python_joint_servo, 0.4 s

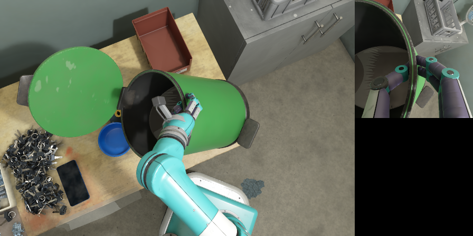R joints -65 2 75 -73 90 82, 364 277 404, 80 6 -60, 46 -69 55, 0, tips 0 -5 121, 10 7 121, -10 8 122. Torso joints 402. Camera 198 233 1041, 18 8 -98, 37 -93 0
arm.servo_j([-1.132, 0.033, 1.317, -1.266, 1.564, 1.424])
arm.gripper.move(0.000)
arm.move_thumb(0.000, -0.005, 0.121)
arm.move_index(0.010, 0.007, 0.121)
arm.move_middle(-0.010, 0.008, 0.122)
torso.move(0.402)

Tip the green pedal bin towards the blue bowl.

arm.servo_j([-1.239, 0.117, 1.235, -1.284, 1.635, 1.509])
arm.move_thumb(0.000, 0.016, 0.107)
arm.move_index(0.010, -0.002, 0.117)
arm.move_middle(-0.010, -0.014, 0.110)
